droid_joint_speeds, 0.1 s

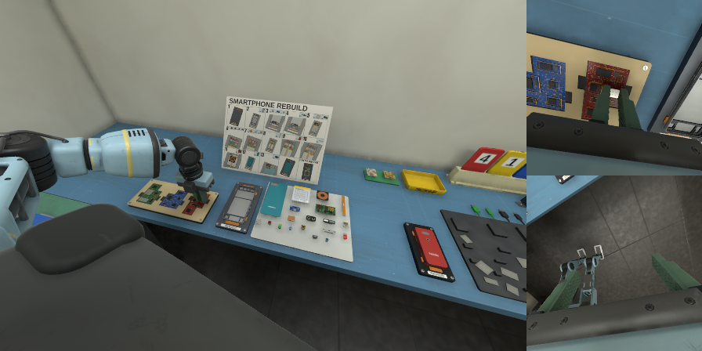R joints 21 117 14 124 120 -86 36, 335 -384 1141, 0 0 -100, 0 -100 0, 110. L joints 96 72 -97 98 83 -70 41, 441 451 848, 0 0 -100, 23 -97 0, 14. Torso joints 459. Base. Head 29 43. Camera 154 40 1381, 64 35 -68, 48 -88 0

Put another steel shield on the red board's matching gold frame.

[0.00, 0.00, 0.00, 0.00, 0.00, 0.00, 0.00, 0.00, 0.00, 0.00, 0.00, 0.00, 0.00, 0.00, 0.00, 0.91, 0.000, 0.000, 0.000, 0.00, 0.00, 0.00]
